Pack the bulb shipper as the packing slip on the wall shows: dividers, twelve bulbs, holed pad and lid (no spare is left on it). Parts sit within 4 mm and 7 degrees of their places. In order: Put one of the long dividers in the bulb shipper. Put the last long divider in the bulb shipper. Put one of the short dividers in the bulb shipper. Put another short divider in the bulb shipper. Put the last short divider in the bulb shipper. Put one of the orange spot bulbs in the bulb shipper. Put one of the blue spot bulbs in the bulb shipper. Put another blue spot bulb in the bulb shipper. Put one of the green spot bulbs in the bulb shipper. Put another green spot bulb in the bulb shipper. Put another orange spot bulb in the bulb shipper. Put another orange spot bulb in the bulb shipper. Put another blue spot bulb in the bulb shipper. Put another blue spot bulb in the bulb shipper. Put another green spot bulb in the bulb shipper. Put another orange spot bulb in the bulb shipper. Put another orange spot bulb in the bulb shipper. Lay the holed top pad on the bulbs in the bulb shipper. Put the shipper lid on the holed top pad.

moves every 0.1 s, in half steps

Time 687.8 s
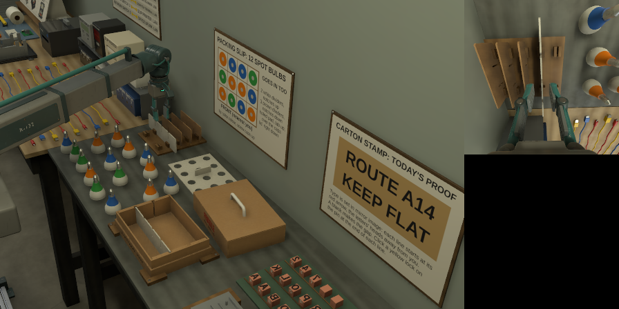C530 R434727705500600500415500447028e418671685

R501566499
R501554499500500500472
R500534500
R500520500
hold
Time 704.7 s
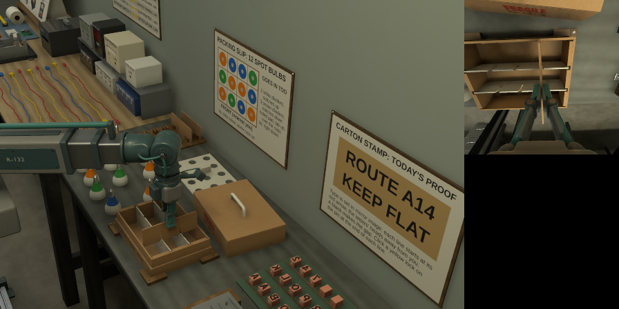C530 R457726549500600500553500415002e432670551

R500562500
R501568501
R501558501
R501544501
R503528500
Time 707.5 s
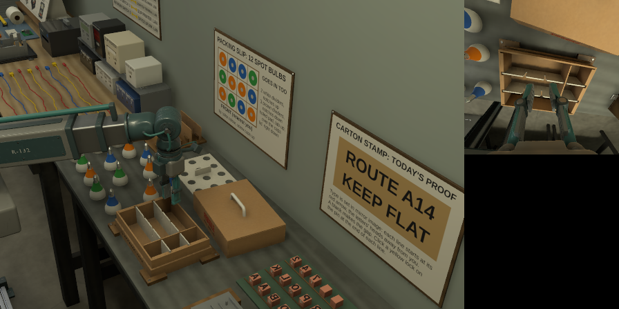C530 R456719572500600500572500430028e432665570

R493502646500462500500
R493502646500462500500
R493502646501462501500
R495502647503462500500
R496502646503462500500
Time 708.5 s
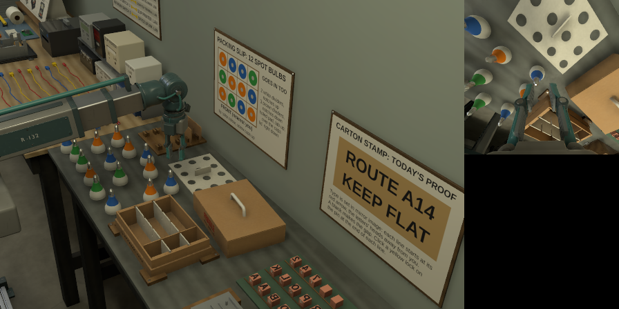C530 R454719629500600499597500476028e432665618

R495500645501462501500
R493500646501462501500
R493502646503462500500
R493502646503462500500
R495502645503462500500
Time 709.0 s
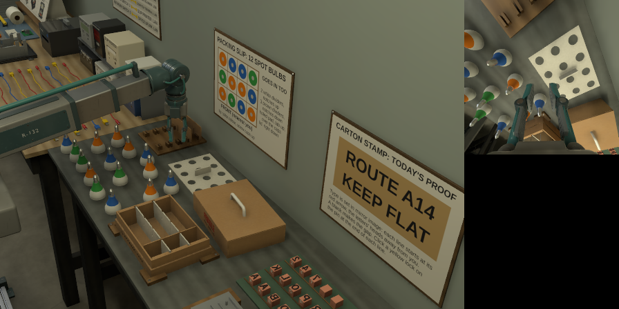C530 R453719657500600500600500502028e433665643

R495502647500462500500
R495502647500462500500
R495502647500462500500
R493502646501462501500
R495504645501462501500
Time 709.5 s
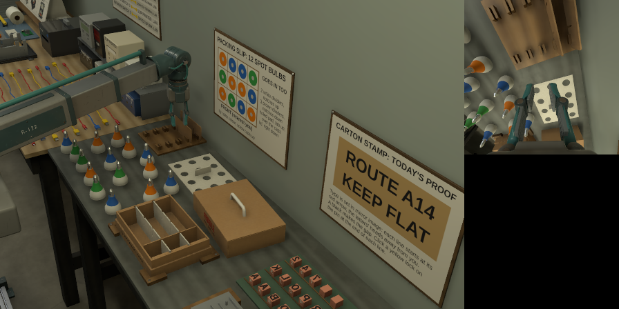C530 R452720686500600499596500527028e434665669

R493506643501462501500
R496512635501464499500
R495516621501468499500
R495520591501474499500
R497520562501482501500
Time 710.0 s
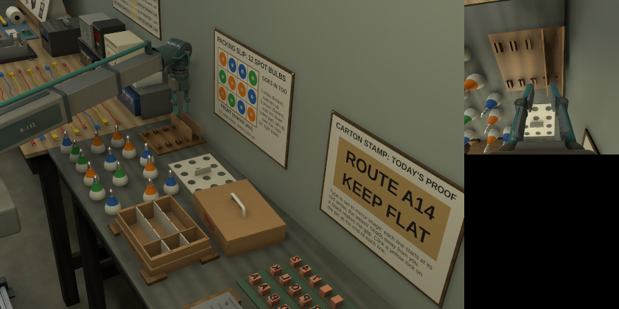C530 R451722711500600500587500549028e435667692

R499516534
hold
R500504506500498500500
hold
R500500500
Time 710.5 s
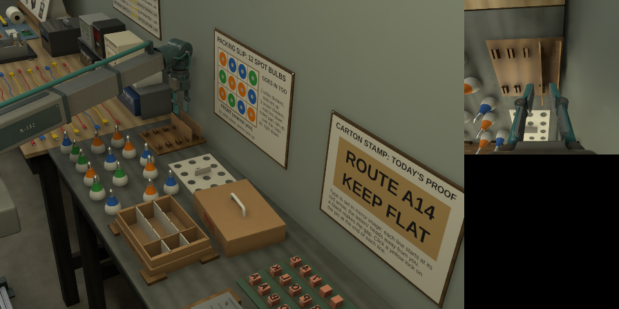C530 R451724715500600500585500553028e435669696

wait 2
R499512499
R500526497
R500550497
R500566497
R500566500
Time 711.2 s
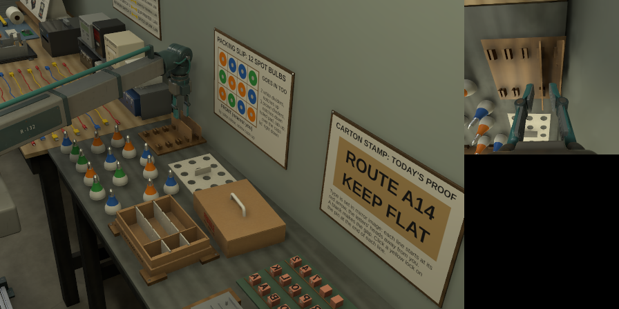C530 R451730715500600500585500553028e435674696

R500554500501500499472
R500534500
R500518500
R500510500
hold
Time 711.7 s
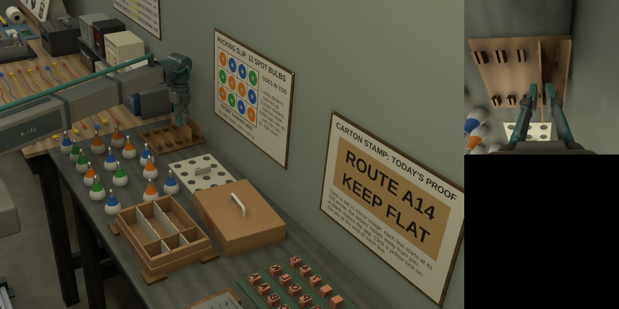C530 R451737715500600500585500553009e435680695

hold
hold
R500490500
R500474500
R500442500
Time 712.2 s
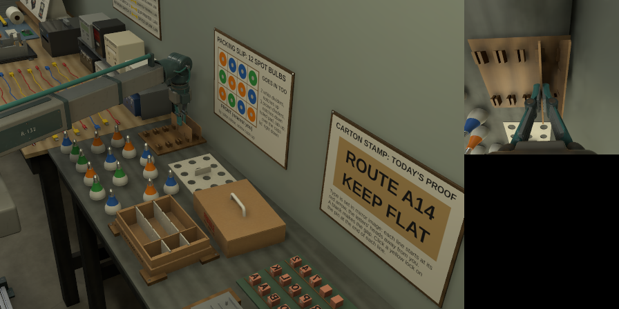C530 R451736715500600500585500553002e435679695

R500412497
R501390484500502500500
R500384465499506501500
R498406428499516501500
R498436392499526501500
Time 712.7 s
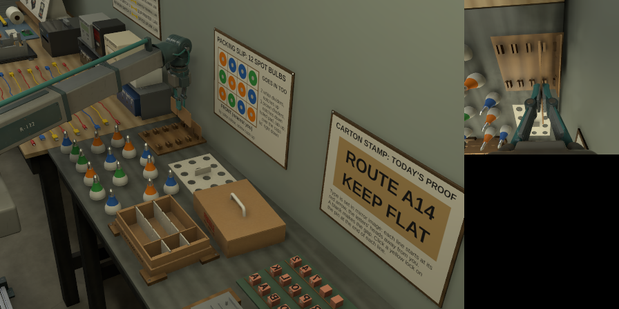C530 R451717710500600500586500550002e435663692

R499468366500536500500
R498486354500540500500
R497496350500542500500
R497498350500544500500
R498500349500544500500
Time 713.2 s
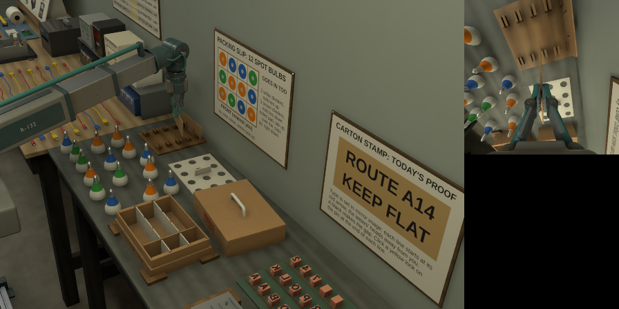C530 R451713683500600500596500527002e433659666

R499500350500544500500
R499500350499544501500
R498500349497544500500
R498500349497544500500
R498500349499544499500
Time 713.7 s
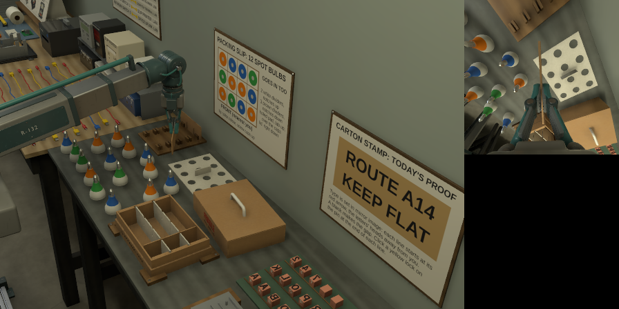C530 R450713654500600500600500497002e430660639

R498500349500544500500
R498500349500544500500
R498500349499544501500
R498500349497544500500
R498500349497544500500
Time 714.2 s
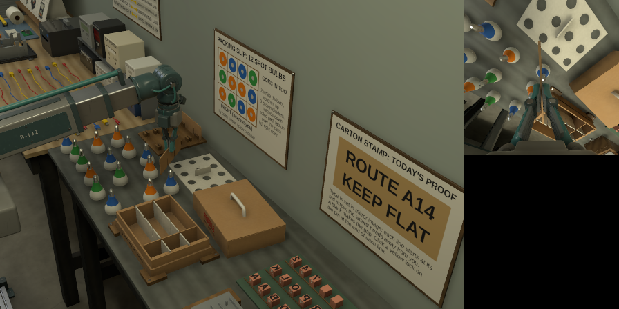C530 R450713624500600501595501468002e428660613

R497502350499544499500
R498502351499544499500
R498500351499544499500
R499500350499544501500
R498500349499544501500
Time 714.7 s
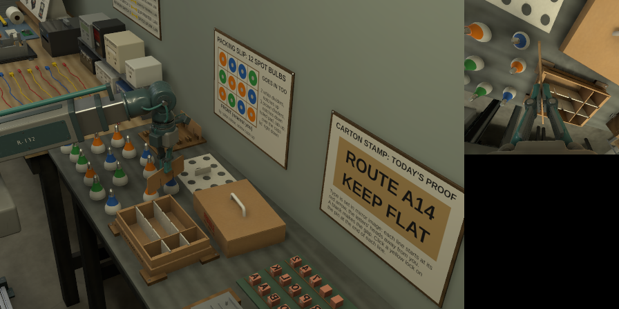C530 R450713595500600501581500441002e426661588

R498500349499544501500
R498502351499542499500
R498514363499540499500
R499530383499536499500
R499540418497530500500
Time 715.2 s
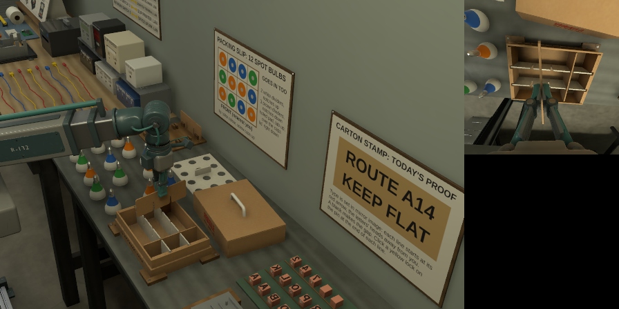C530 R449715567500600501561501421002e425662565

R499540453497522500500
R499528480
hold
hold
R500502500
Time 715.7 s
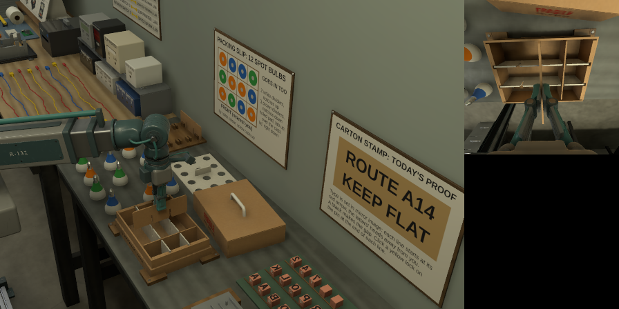C530 R449720561500600500553500415002e424666561

hold
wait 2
R500508500
R501518499501502501500
R501528499
R501536499
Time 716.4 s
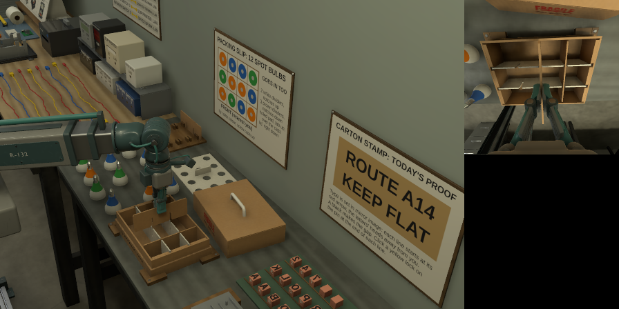C530 R449723561499600500553500415002e425668561

R500544500
R500554500
R500562500
R500566500
R500556500
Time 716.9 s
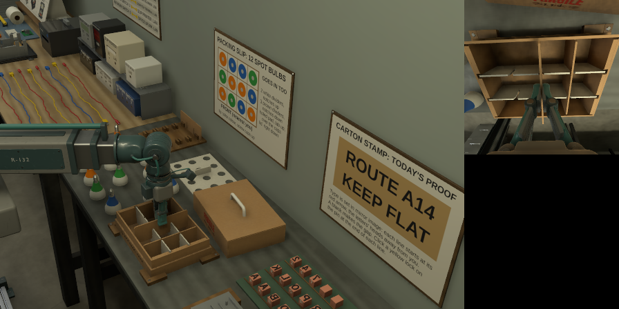C530 R449734561499600500553501415002e425677561

R500544500
R500526500
hold
hold
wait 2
R500502500500500500516
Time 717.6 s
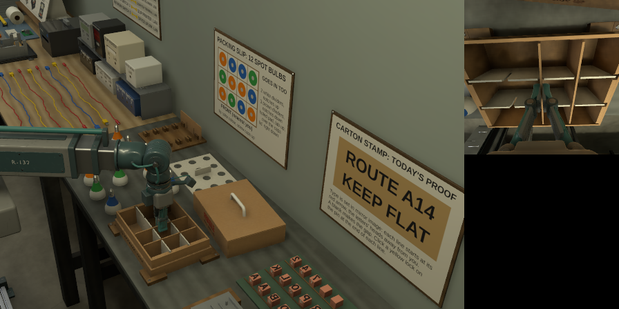C530 R449738561500600500553500415002e425681560

hold
hold
hold
hold
hold
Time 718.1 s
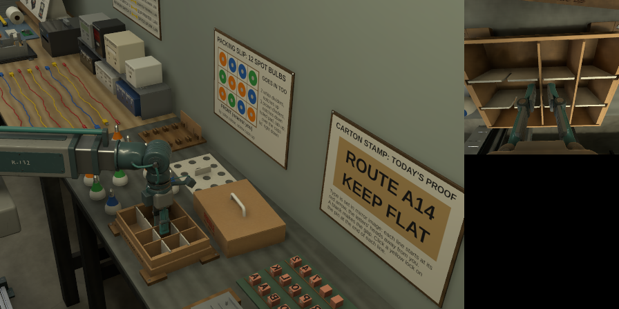C530 R449739561500600500553500415022e425681560

R500498500
R500488500
R500472500
R500442500500498500500
R500416506500494500500
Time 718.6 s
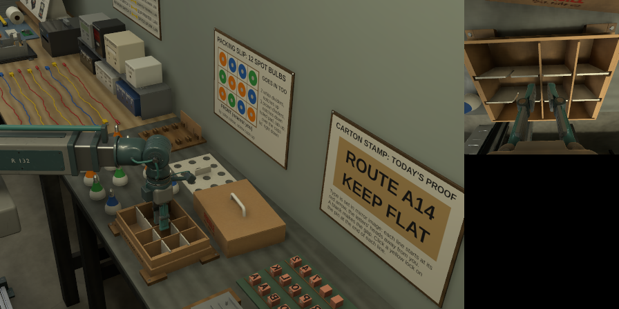C530 R449733561500600500553500415022e425678561

R503404530500486500500
R504406564500476500500
R506432600500468500500
R507458626500462500506
R509482641500460500500
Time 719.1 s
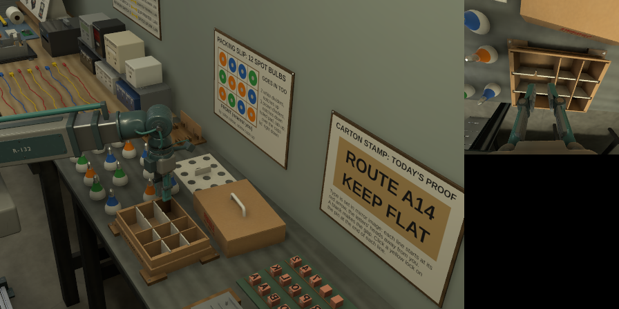C530 R450719576500600500567500426022e426666571

R509494647500458500500
R509500650500458500500
R509502650501458501500
R509502650501458501500
R509502650503458500500
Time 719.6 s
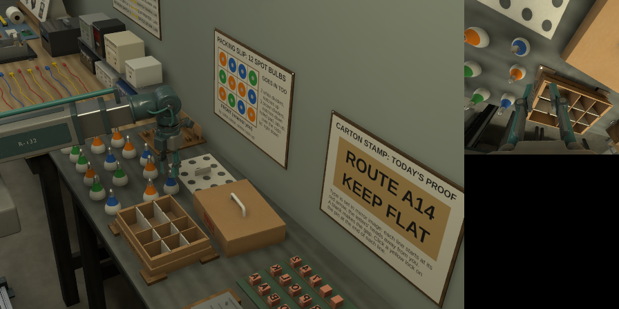C530 R452719605500600499585500447028e429665595

R508502651503458500500
R508502651501460499500
R509502650500460500500
R509502650500460500500
R509500650501458501500
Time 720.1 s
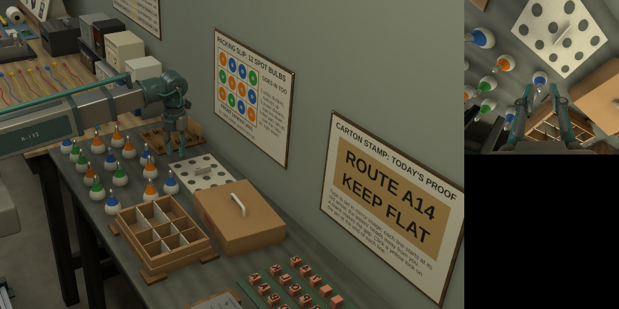C530 R454719634500600499596500473028e432665620

R509500650503458500500
R509500650503458500500
R509502650503458500500
R509502650500458500500
R509502650500460500500
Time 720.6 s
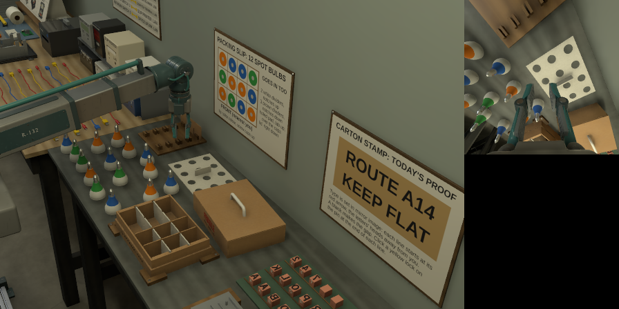C530 R456719663500600500600500501028e436665645

R509502650500460500500
R509502650501460501500
R508502651501458501500
R508502651503458500500
R509502650501458499500
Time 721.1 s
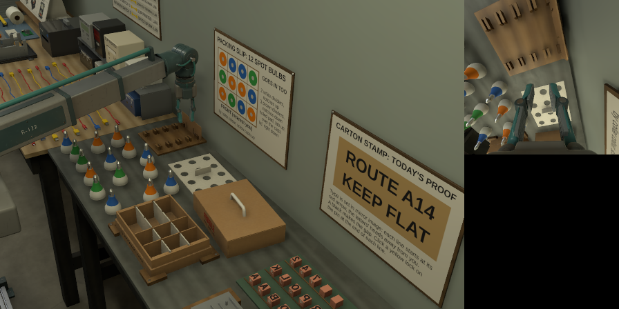C530 R458720692500600500596500528028e440665673

R509504647501460499500
R509510638500462500500
R508516624500466500500
R504520596500472500500
R503520565501480501500
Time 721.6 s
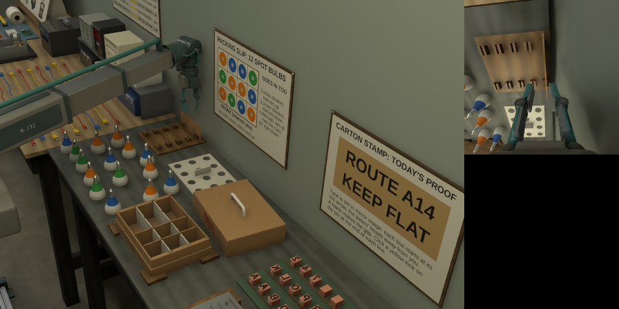C530 R459722717500600499587500550028e443666697

R500516535
hold
R500504506
hold
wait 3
R500512500
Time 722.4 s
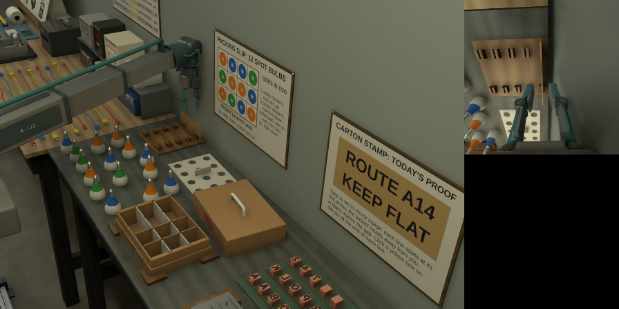C530 R459724720499600500585500553028e443668701

R500528500
R501552501
R501568501
R501566501
R501556501500500497472
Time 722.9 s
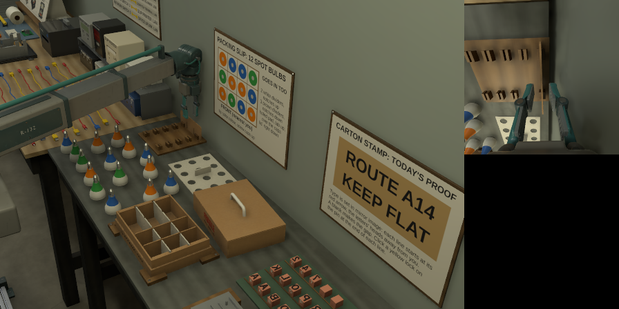C530 R459733720499600500585500553028e443676701

R500536500
R500520500
R499510499500500500500
hold
R500504500
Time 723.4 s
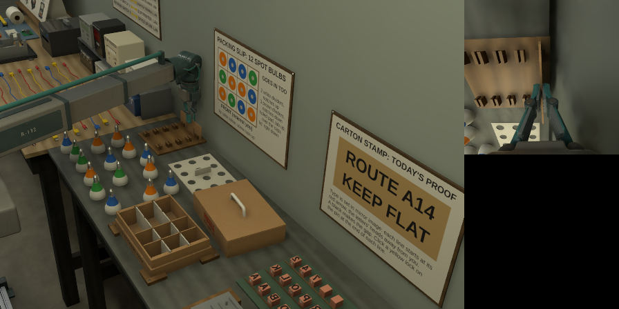C530 R459737720500600500585500553003e443680701

hold
hold
R500492500
R500476500
R500446500
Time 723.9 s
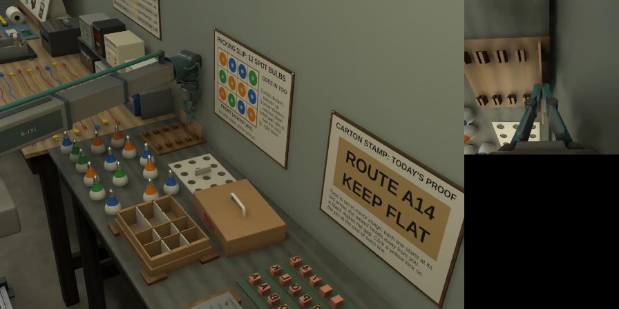C530 R459736720500600500585500553002e443679701

R500416497
R500392489500502500500
R496384472500506500500
R492404435500516500500
R489434400500526500500
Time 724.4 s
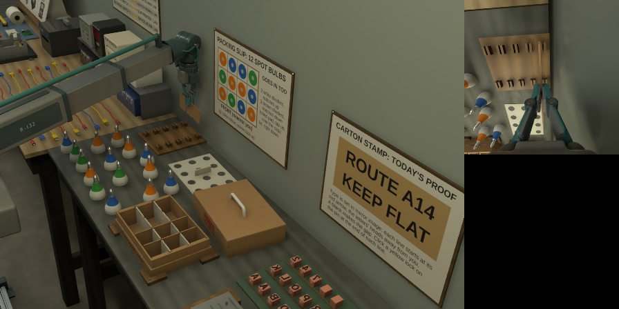C530 R459716715500600500587500549002e442663698

R485464372500534500500
R484484361500540500500
R483494356499542501500
R481498355499544501500
R483500354499544501500
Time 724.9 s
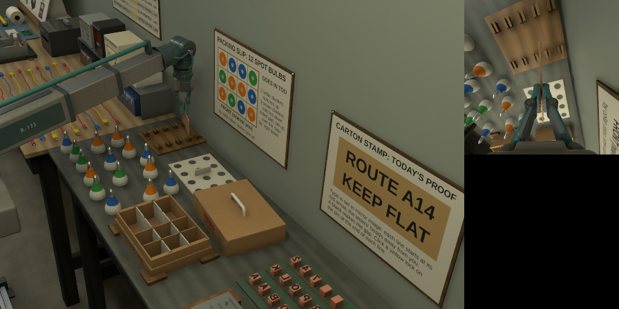C530 R456713688500600500597500524002e438659673

R483500354500544500500
R483500354500544500500
R484500355500544500500
R483500356497544500500
R483500354497544500500
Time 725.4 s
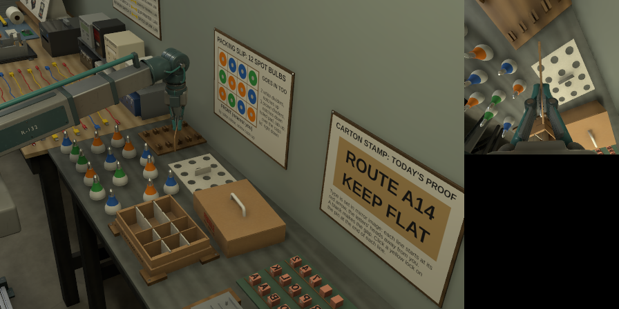C530 R452713659500600500600500494002e433660646

R483500354497546500500
R483500354500546500500
R483500354500544500500
R481502355500544500500
R481502355500544500500
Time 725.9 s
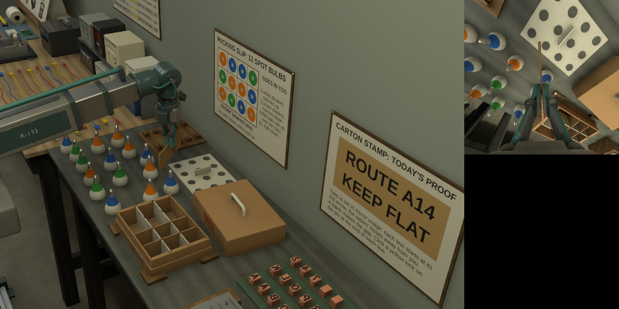C530 R449713631500600501594500465002e428660621

R481502355497544500500
R484500355497544500500
R484500355497544500500
R484500355500544500500
R483500354500544500500
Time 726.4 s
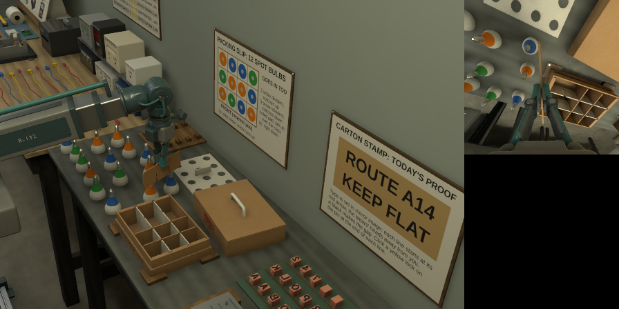C530 R446713602500600501579500439002e423661596

R483500354500544500500
R483502356497544500500
R483516370497542500500
R487530390497538500500
R491540424499528499500
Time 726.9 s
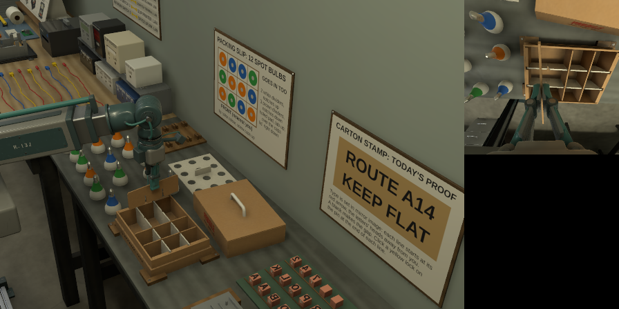C530 R443716576500600500559500419002e418662574

R494540456499520499500
R496528480
R498514493500506500500
hold
R500502500
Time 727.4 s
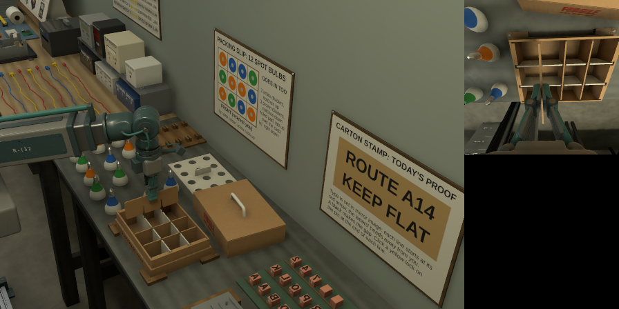C530 R442720573500600500553500415002e417666570

hold
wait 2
R500508500
R500518500
R500528503
R499536501
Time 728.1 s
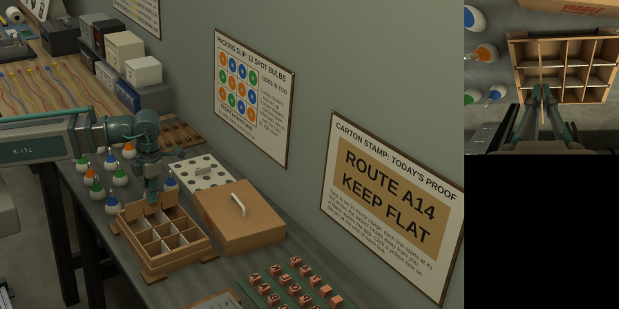C530 R442723573500600500553500415002e417668570

R499544501
R500554500
R500562500
R500564500
R500556500
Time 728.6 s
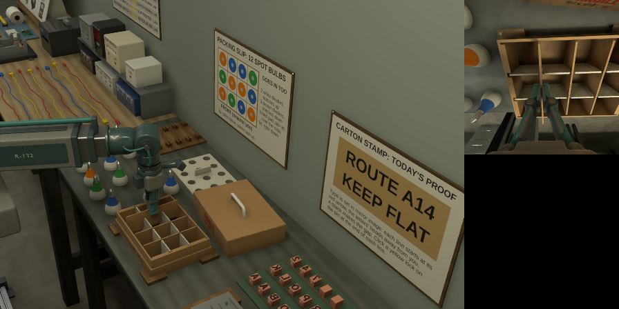C530 R442734573500600500553500415002e417677570

R500542500
R500524500
R500512500
hold
hold
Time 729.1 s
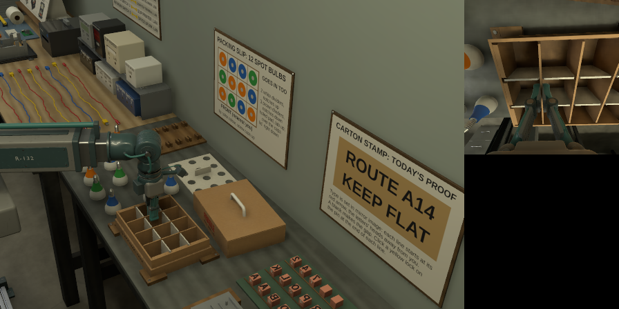C530 R442738573500600500553500415002e417681570

R500502500500502500516
hold
hold
R500500500
R500498500
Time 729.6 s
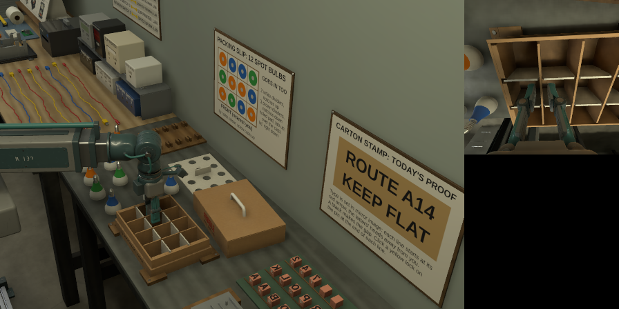C530 R442738573500600500552500415022e417681570

R500490500
R500476500
R500448500
R499424504
R497408524
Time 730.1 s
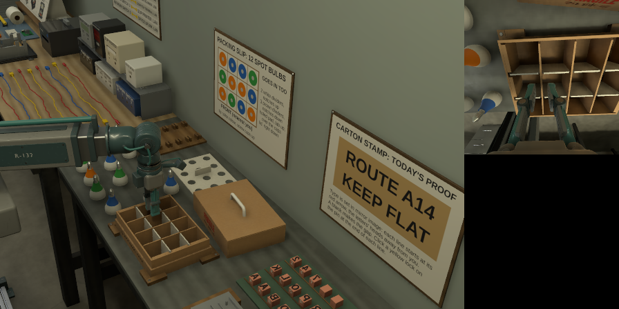C530 R442730573500600500552500415022e417676570

R492408550
R485430584500498500500
R479460611500498500514
R476486630
R476500635
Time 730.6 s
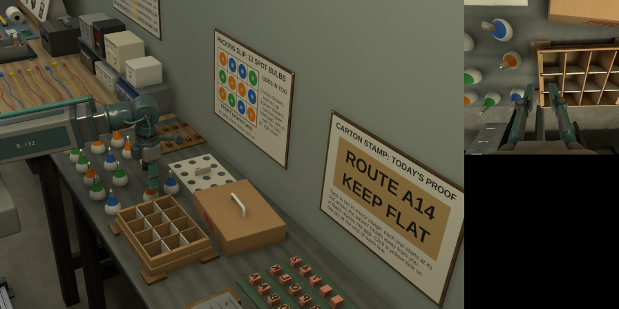C530 R439720591500600500553500415032e415666583

R477506628
R479506614
R484506588
R488504563
R494504536
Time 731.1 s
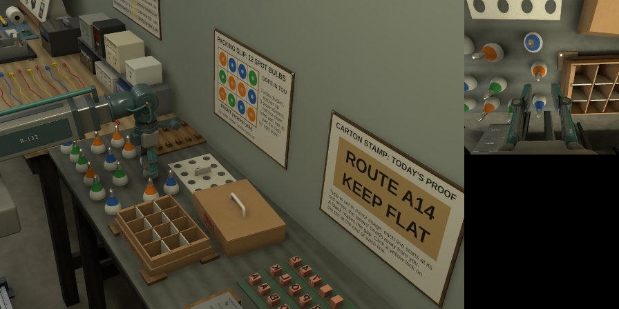C530 R435721610500600500553499415036e413667600

hold
hold
R499500501
hold
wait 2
R500512500
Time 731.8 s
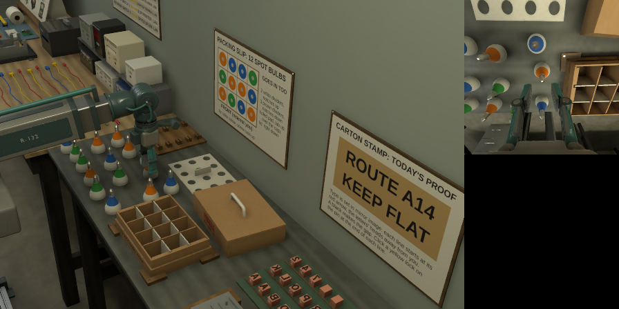C530 R435721611500600500553500415036e412667601

R500526500
R500548500
R500564500
R500564500
R500552500500500500464
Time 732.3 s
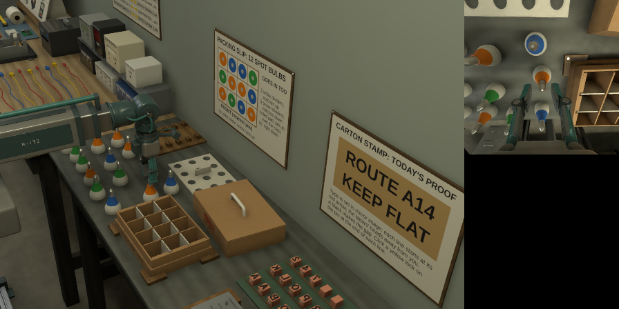C530 R435731611500600500553500415036e412674601

R500532500
R500518500
hold
R500504500
hold
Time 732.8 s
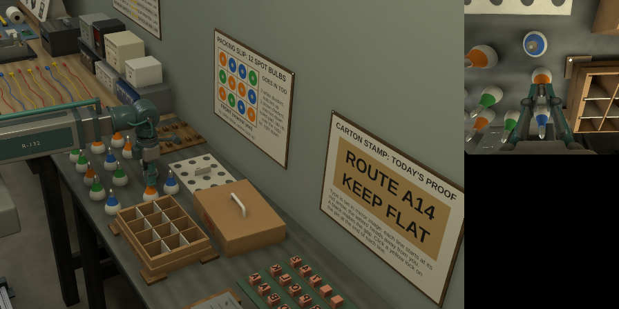C530 R435734611500600500553500415013e412677601

hold
R500490500
R500474500
R500442500
R500412500
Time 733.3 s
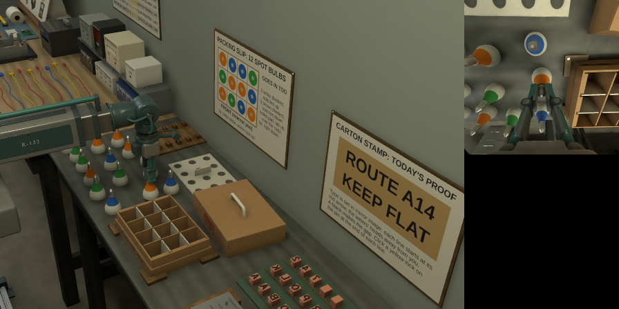C530 R435729611500600500553500415013e412675601

R500392500
R500386500
R500404500
R500428500
R500458500
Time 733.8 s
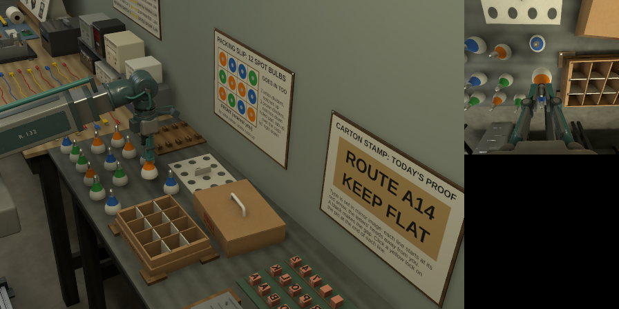C530 R435710611500600500553500415013e413659601

hold
hold
hold
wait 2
B500496500
B500490500
